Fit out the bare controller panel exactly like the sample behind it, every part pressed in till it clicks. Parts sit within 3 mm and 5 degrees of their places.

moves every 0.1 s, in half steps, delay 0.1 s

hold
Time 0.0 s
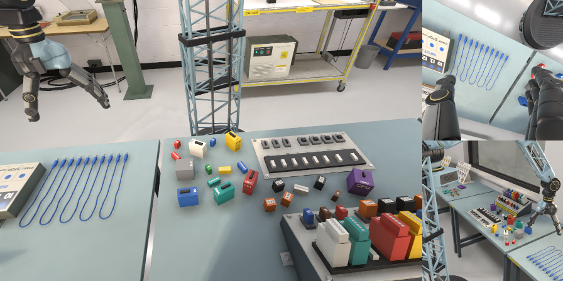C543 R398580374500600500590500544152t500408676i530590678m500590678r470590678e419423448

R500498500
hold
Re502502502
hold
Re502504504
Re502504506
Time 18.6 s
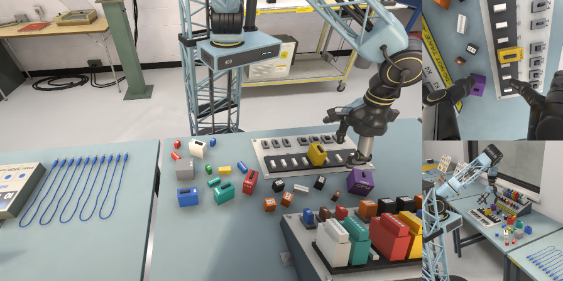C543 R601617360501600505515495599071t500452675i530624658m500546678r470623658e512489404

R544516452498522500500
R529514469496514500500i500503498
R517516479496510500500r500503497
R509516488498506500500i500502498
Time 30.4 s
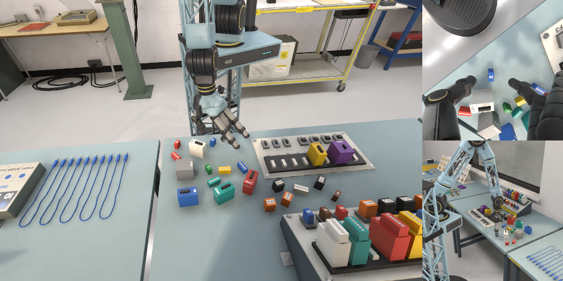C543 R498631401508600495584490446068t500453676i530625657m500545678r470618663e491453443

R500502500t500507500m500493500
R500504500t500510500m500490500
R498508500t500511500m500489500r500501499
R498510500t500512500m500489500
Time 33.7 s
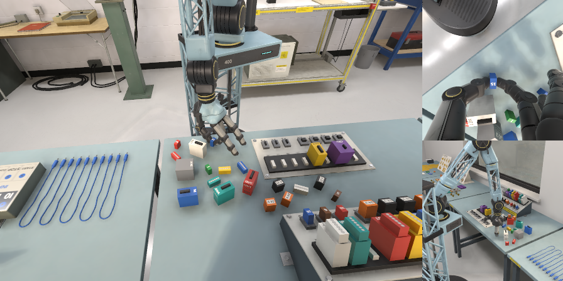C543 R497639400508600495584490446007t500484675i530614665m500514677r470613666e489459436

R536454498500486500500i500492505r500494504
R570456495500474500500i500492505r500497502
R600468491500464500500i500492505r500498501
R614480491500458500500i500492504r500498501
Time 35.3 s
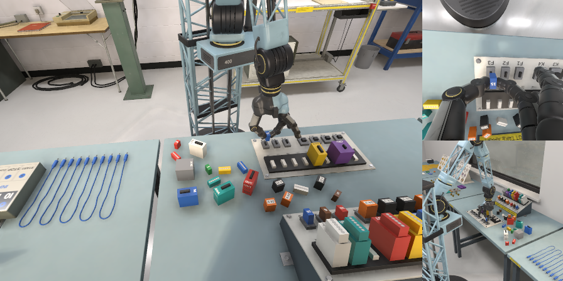C543 R548630397510599501599490509007t500484675i530595677m500514677r470600674e516455436

R500506500
R500504500r500497501
R500504500
hold
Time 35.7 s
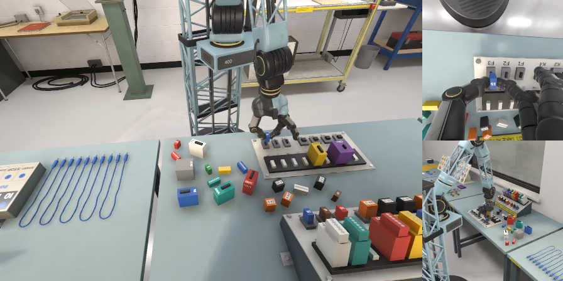C543 R548631397510599501599490509007t500484675i530595677m500514677r470595676e516456435

R500502500
hold
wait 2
R498504500
R496508500
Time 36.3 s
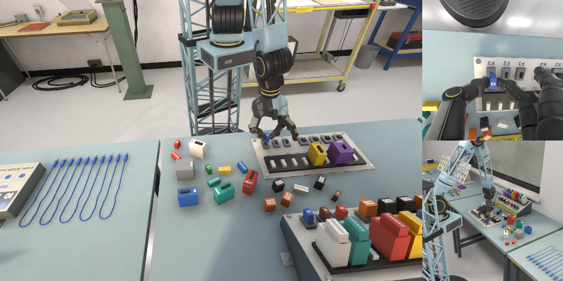C543 R548631397510599501599490509007t500484675i530595677m500514677r470594676e516456435

R496512500
R498514500
R500516500
R500516500
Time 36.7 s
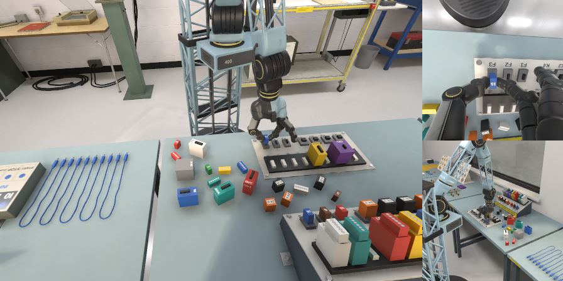C543 R548634397510599501599490509007t500485675i530595677m500514677r470594676e516458433

R500518500
R500522500
hold
hold
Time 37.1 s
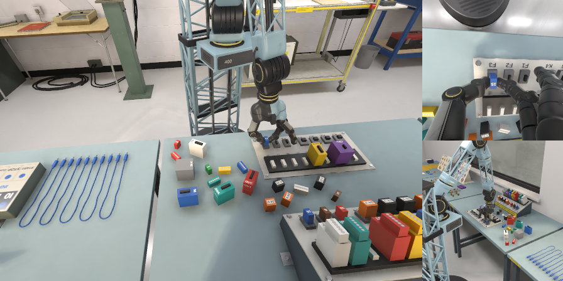C543 R548636396510599501599490509006t500485674i530595677m500515677r470594676e517459431

R500510502
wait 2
R500508502t500515493m500475488
R500506500t500501500m500499500
R500504500t500499500m500499500
R500502502m500499500
R500498502t500499500m500499500
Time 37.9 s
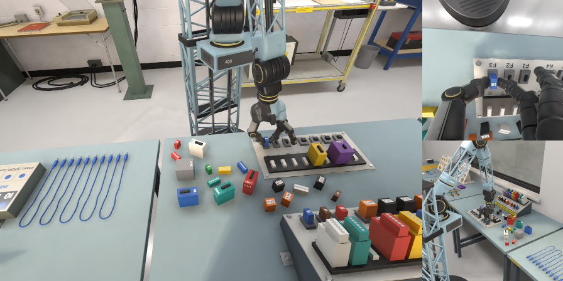C543 R548636396510599501599490509010t500484675i530595677m500517678r470594676e517459430

R500492500t500499500m500500499
R500474500t500495500i500502499m500504499r500502499
R502456490500496500500t500489500i500516491m500509499r500515492e492474534
R504452456500482500500t500486500i500517491m500512500r500520489e485484521
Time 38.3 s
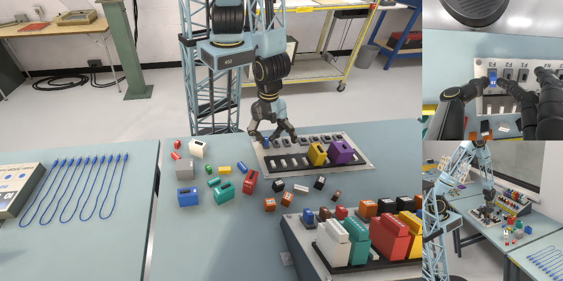C543 R548633397510599501599490509016t500480675i530596676m500520677r470596676e517458432

R508462414500464500500t500489501i500516490m500510501r500520488
R508478381500452502500t500493501i500514490r500515489
R510490369500446502500i500511491r500510492
R512494367500444502500i500509493
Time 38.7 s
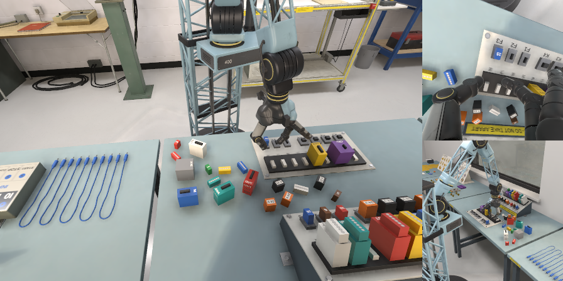C543 R549626379509600503593491535039t500468676i530618663m500530678r470619662e513458432

R512498365498444502500r500505496
R512498367498446502500i500505496
R512500375496448502500i500504496
R509502393496458500500i500502498r500502498
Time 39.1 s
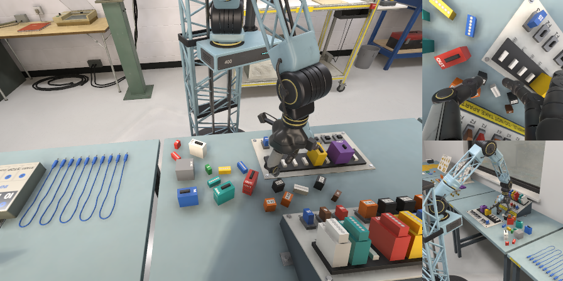C543 R552625352506600507573491568040t500467676i530623658m500531678r470623659e508471418

R506506420496468500500
R505508446498478500500
R504510466498484500500
R501512482498492500500r500503497
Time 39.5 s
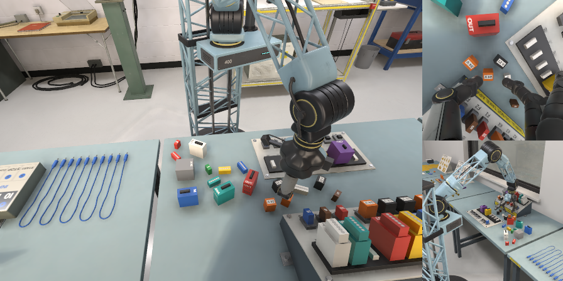C543 R553626337504600507556492582040t500467676i530625657m500531678r470623659e506481409

R502512492
R502512498
R500510498
R498504500
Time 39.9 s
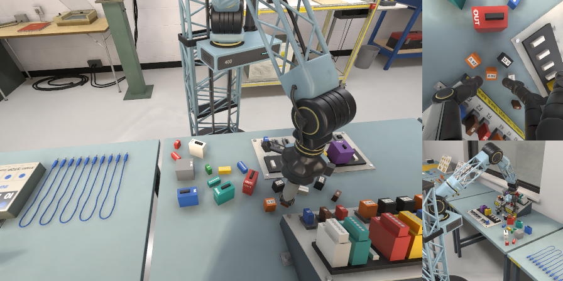C543 R553629335504600506555493583040t500467676i530625657m500531678r470622659e507484407

hold
hold
R498512500500498500500t500501500m500499500r500502498
R498526500498498500500t500505499i500498502m500492498r500501499
R498538502t500501500i500500499m500499500r500503498
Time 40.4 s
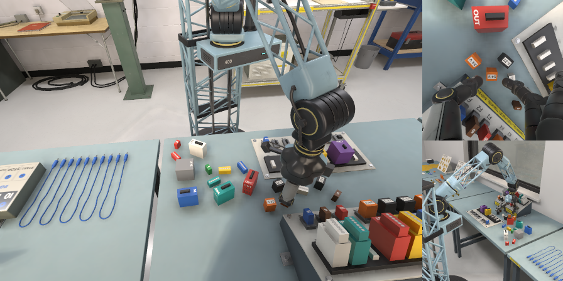C543 R553630335504600506554493584040t500467676i530625657m500531678r470622659e507485407

R500536502t500504499i500499500m500495499
R498528502t500500501i500501499m500502501
R500516500
R500506500
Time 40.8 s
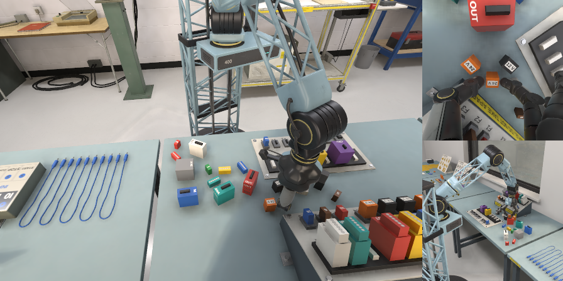C543 R553637336504600505554493584033t500470675i530624657m500526677r470624657e507488404

R500500500t500499500
hold
hold
hold
Rt500504500m500497500
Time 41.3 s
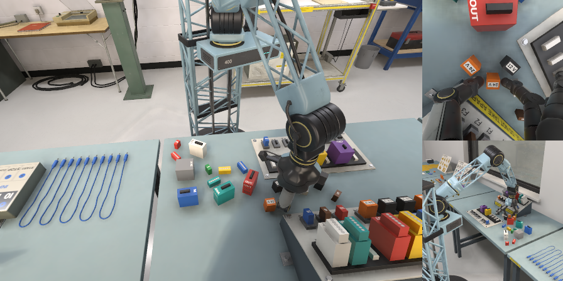C543 R553637335504600505554494584036t500469676i530625657m500528678r470625657e507489404

Rt500505500m500495500
Rt500505500m500495500
Rt500505500m500495500
Rt500505500m500495500
Rt500501500m500499500
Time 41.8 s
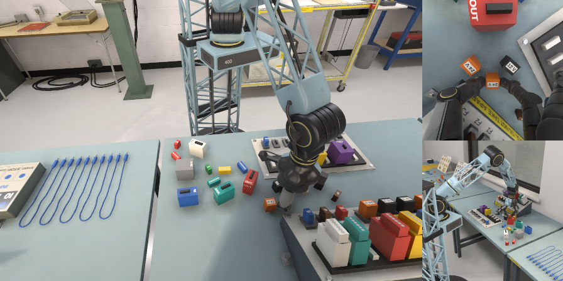C543 R553637335504600505554494584025t500475676i530625657m500523678r470625657e507489404

Rt500512495i500496503m500481492r500496503
Rt500523490i500493506m500465483r500493506
R500488500t500529486i500492506m500457476r500492506
R502466502t500530486i500492506m500456475r500492506
R515442513500504500500i500492506m500455474r500492506
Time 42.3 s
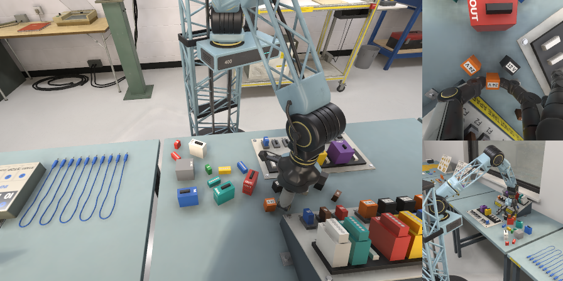C543 R553637335504600505554494584021t500477675i530618662m500521677r470618662e507488404

R536426536500514500500i500492505r500492505
R559424559500522500500t500530485i500492505r500492505
R578432576500528500500i500492505r500492505
R586446584502532500500i500492505r500492505
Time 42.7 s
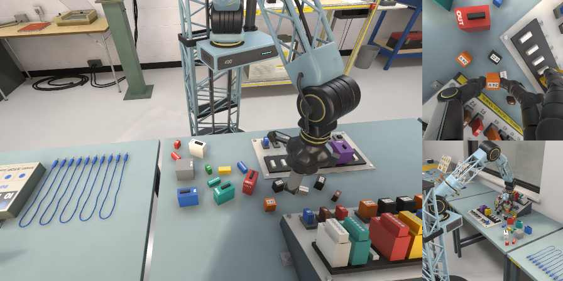C543 R559624342504600504561494579021t500477675i530608669m500521677r470608669e510478412

R592456588502534500500t500529486i500492504r500492504
R592464592502534500500i500491504r500491504
R597472595502534500500
R597484595502534500500
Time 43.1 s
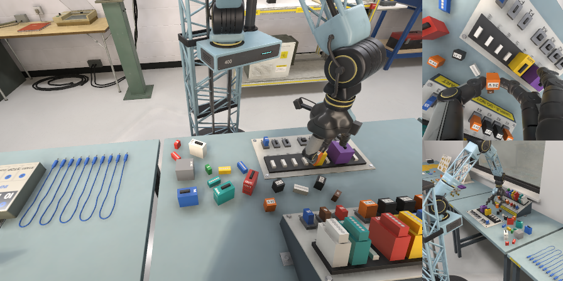C543 R577614359505600503577494563021t500477675i530598674m500521677r470598674e522466424

R597494595502536500500
R595504596502536500500
R595512596502534500500
R594522592500534500500
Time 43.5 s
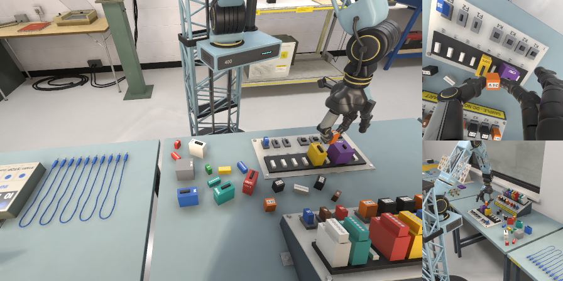C543 R596613379506600502591494541021t500477675i530595676m500521677r470595676e536459433

R592532590500534500500
R582538580500530498500
R563540565500522498500
R544538546500516498500
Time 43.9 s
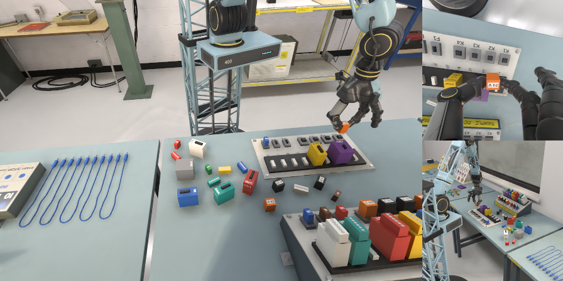C543 R615619397506600501598494519021t500477675i530595676m500521677r470595676e552459440

R529534531500512500500
R517528517
R508524510
R502518504
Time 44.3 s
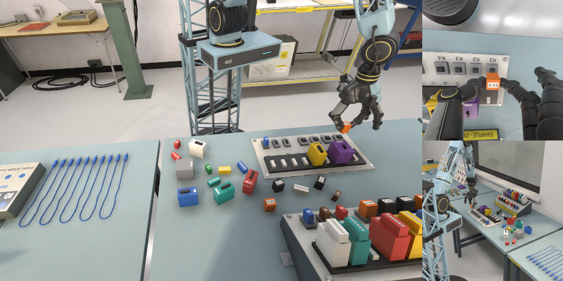C543 R622626404506600500599494510021t500477675i530595676m500521677r470595676e561462441

R500512500
R500508500
R500506500
R500504500500502500500
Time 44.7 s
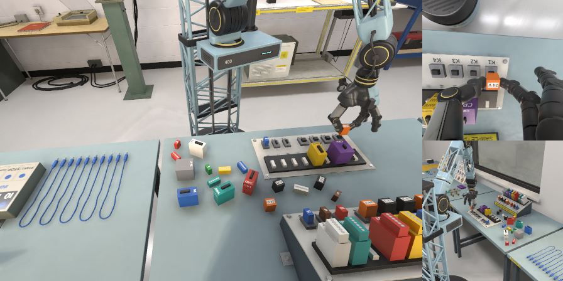C543 R622629404507600500599493510021t500477675i530595676m500521677r470595676e563464440

hold
R500502500
hold
hold
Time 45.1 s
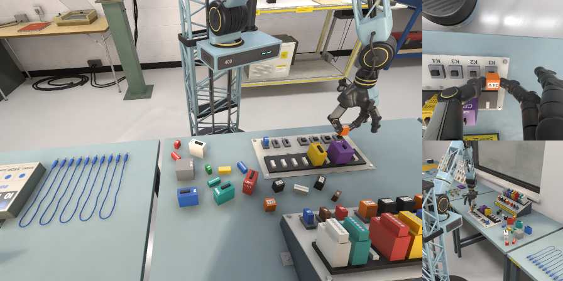C543 R622629404507600500599493509021t500477675i530595676m500521677r470595676e563464440

hold
R496504500500500498500
R496510500500500496500
R496514500
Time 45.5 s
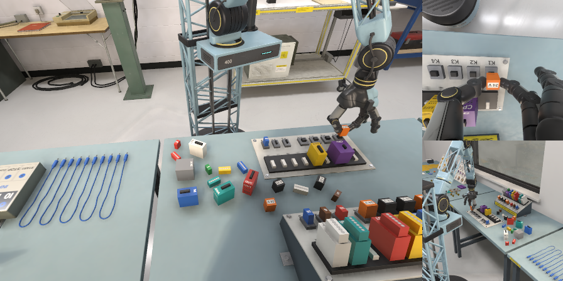C543 R622630404507600500599493510021t500477675i530595676m500521677r470595676e563465439

R498514500
R500514500
R500516500
R500520500
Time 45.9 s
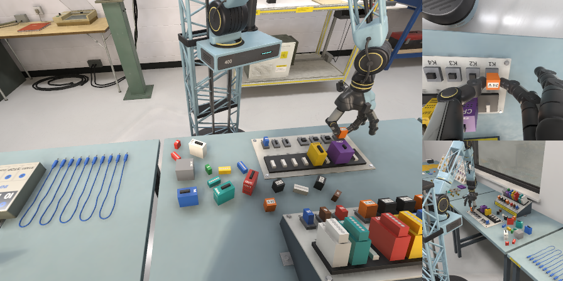C543 R622633404508600500599492509021t500477675i530595676m500521677r470595676e563466438

R500522500
R500520500
hold
hold
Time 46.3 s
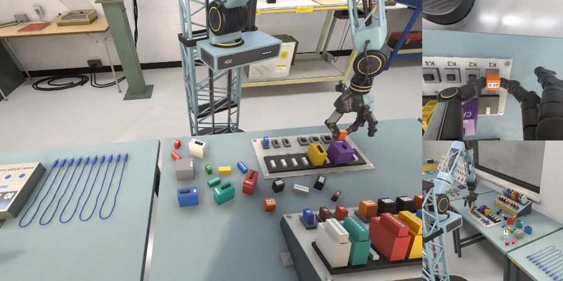C543 R621634404508600500599492509020t500478674i530595676m500522677r470595676e564467437

hold
R500510500t500515494m500475490
R500508500t500501500m500499500
R500506500t500499500m500500501
R500504502m500499500
R500500502t500499500m500499500
R500490500t500499500i500502499m500500499r500502499
R500472500t500495500i500504498m500504499r500504498
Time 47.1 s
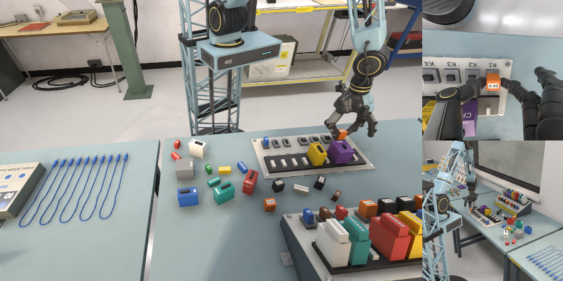C543 R621635404508600500599492509025t500475675i530595676m500524678r470595676e564467437

R498452494500498500500t500492500i500516492m500506499r500516492
R487434473500490500500t500493501i500520489m500506500r500520489e459468514
R473426441500482500500t500496501i500516490m500503501r500516490e442474501
R460440410502472500500t500499501i500513490r500513490
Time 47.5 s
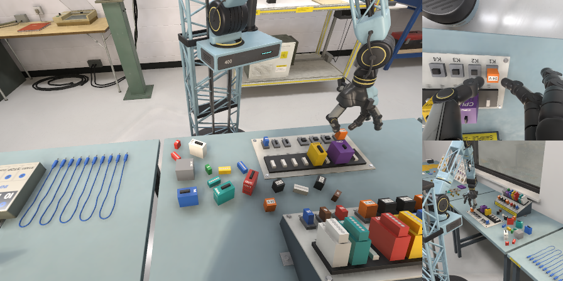C543 R621626403508600500599492512037t500469675i530610669m500529677r470609669e560463439

R449462390502466502500i500509492r500509492
R442486379502462502500i500507495r500507495
R442498377500462500500
R442510377500462500500r500502499
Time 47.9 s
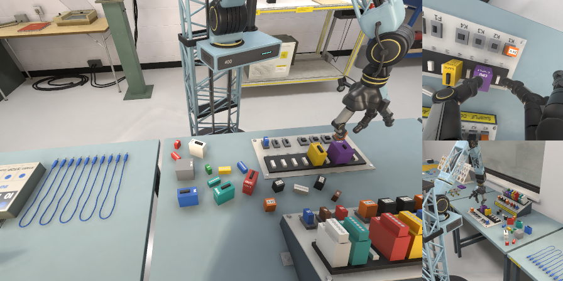C543 R612617382507600503594492534039t500468676i530623658m500530678r470623658e546464432

R442518377500464500500
R446530380500464500500
R446534384498466500500
R455536404498470500500
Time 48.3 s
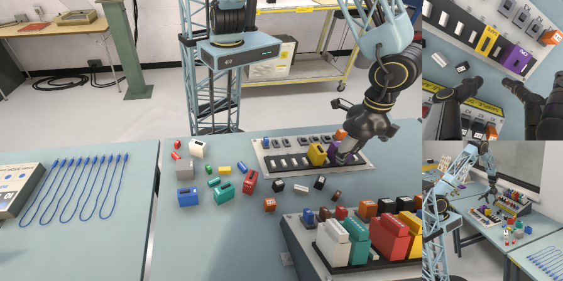C543 R600620358506600505582492557039t500468676i530624657m500530678r470624657e536475417

R464534424498476500500
R478528449498484500500
R484522467498490500500
R493518482
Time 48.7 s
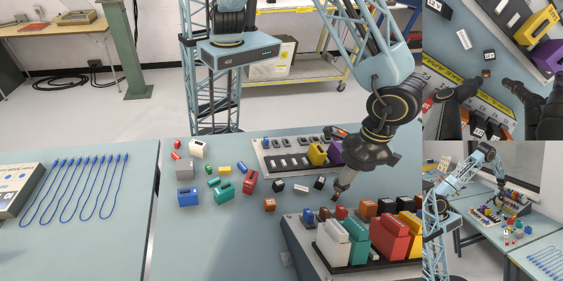C543 R592627341505600506570492571039t500468676i530624657m500530678r470624658e530486407

R498518492498498500500
R500514496
R500508500
hold
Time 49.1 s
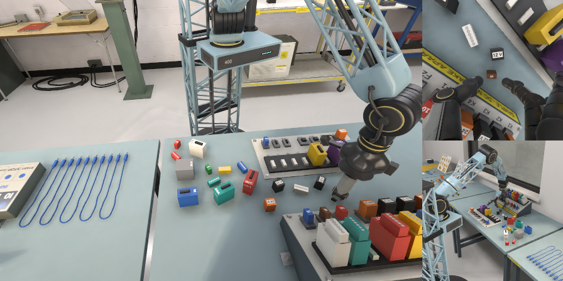C543 R592631339505600505568492573039t500468676i530624657m500530678r470624658e530489405

hold
R500500500
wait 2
R500512500m500499500
R500524502t500506499i500498502m500491498r500499500
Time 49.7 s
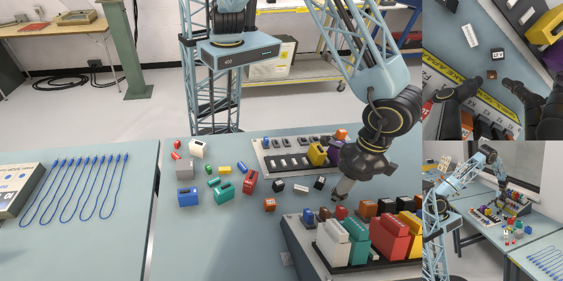C543 R591631339505600505568493573039t500468676i530624657m500530678r470624658e531489404

R500536502t500501500i500501499m500499500r500501499
R500536500t500504499i500499500m500494499r500501499
R500526500t500500501i500501499m500502501r500505496
R500514500
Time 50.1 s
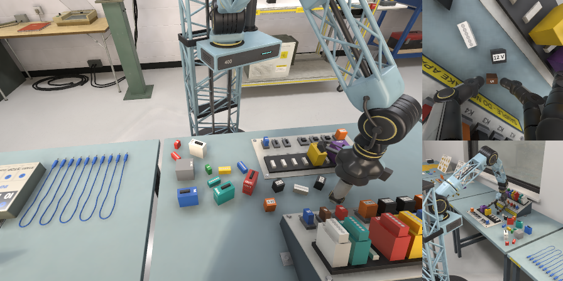C543 R591637339505600505568493573032t500471675i530623658m500526677r470622660e531493402

Rr500502498
hold
hold
Rt500503499m500498500
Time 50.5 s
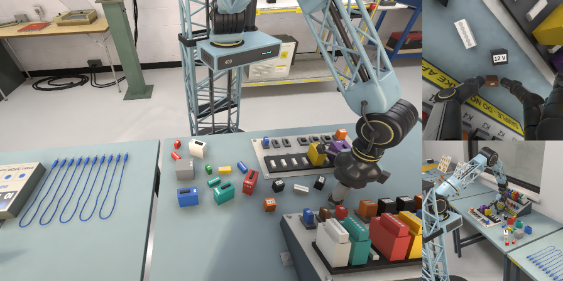C543 R592639339505600505568493573033t500470676i530625657m500527678r470625657e532494402

Rt500506499m500495500
Rm500495500
Rt500505500m500495500
Rt500505500m500495500
Rt500505498i500499501m500491497r500499501
Rt500516493i500495505m500473488r500495504
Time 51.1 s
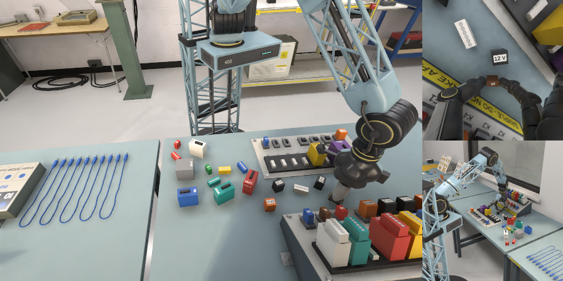C543 R591639339505600505568493573023t500476676i530625657m500522679r470625657e532494402

Rt500527487i500493506m500459477r500493506
R500496500t500530485i500492507m500456474r500492506
R500478500500502500500t500530485i500491507m500455473r500492506
R496456502500506500500i500493505r500492506
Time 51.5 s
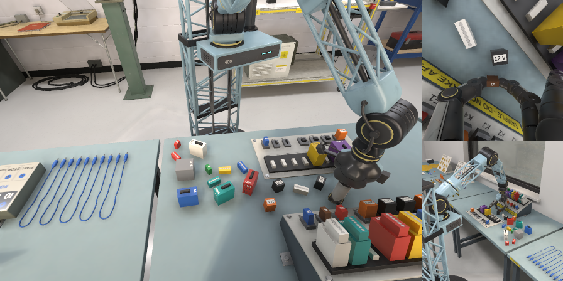C543 R592639339505600505568493573019t500478675i530617664m500520677r470618662e532494402

R481436515500522500500r500492505
R463430530500542500500t500529486i500496503m500454473r500492505
R448440543500560500500i500496503r500492505
R442454551502570500500i500497502r500492505
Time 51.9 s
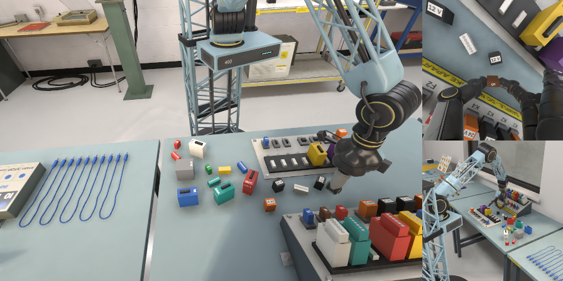C543 R588628341506600504579493561019t500478674i530610669m500520677r470608669e530484408

R441470555502572500500i500499500r500492505
R445478555502572500500
R449486559502572502500
R453492558502572502500
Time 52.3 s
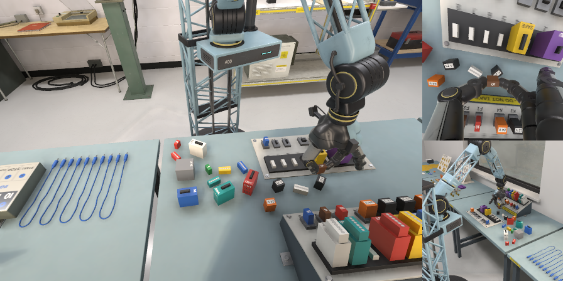C543 R577621352508600501598492516019t500478675i530603673m500520677r470599675e528470420

R457496562500572502500
R459498564500572500500
R465502570500570500500
R469504570502570500500
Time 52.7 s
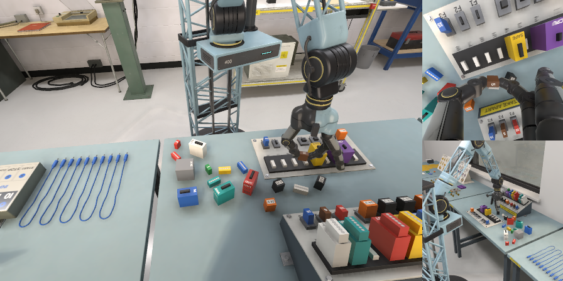C543 R568620362507600497596493472019t500478675i530602674m500520677r470598676e531460431

R475508573502572502500
R479512573502572502500
R484516577500570502500
R486518577500570500500
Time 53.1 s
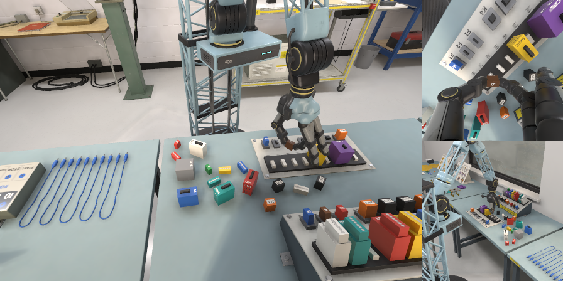C543 R562622378505600494565493425019t500478675i530602674m500520677r470598676e537455440

R488522575500566500500
R491522565502560502500
R494522550502544502500
R498518534500530500500
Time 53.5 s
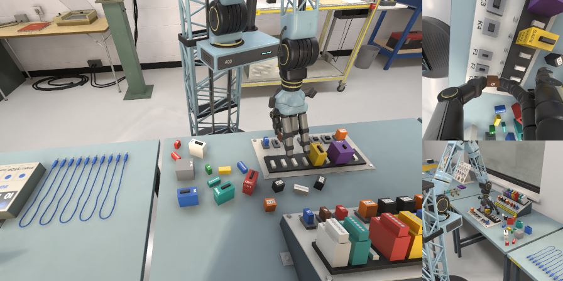C543 R559626393502600493524492403019t500478675i530602674m500520677r470598676e545453447

R497516518500516500500
R498514508
R502512502
R500508500
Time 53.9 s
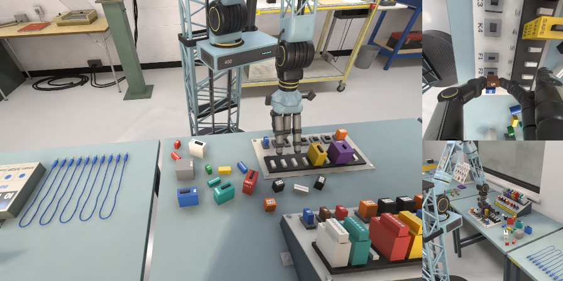C543 R559629398501600493510493401019t500478675i530602674m500520677r470598676e548454447

R500506500500500500500
hold
R500504500
hold
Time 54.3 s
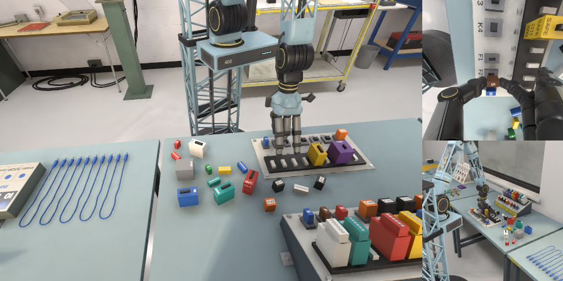C543 R559631398501600493510493401019t500478675i530602674m500520677r470598676e549455445

R500502500
hold
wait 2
R500502502
R500506504
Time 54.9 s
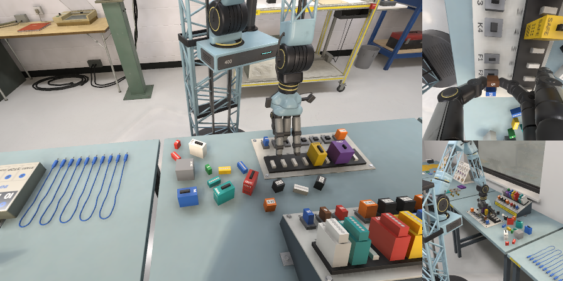C543 R559631398501600493510493401019t500478675i530602674m500520677r470598676e549455445

R500508504498500500500
R500508502
R502508500
R502510500
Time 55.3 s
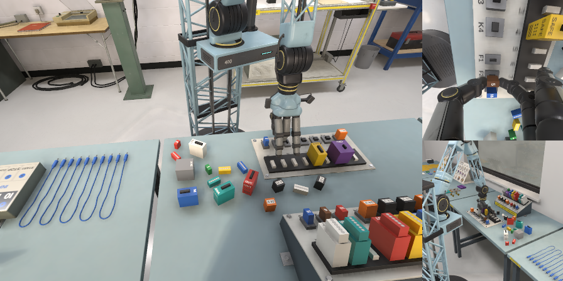C543 R559632398501600492510492401019t500478675i530602674m500520677r470598676e549455444

R500514500
R498516500
R500518500
R500522500
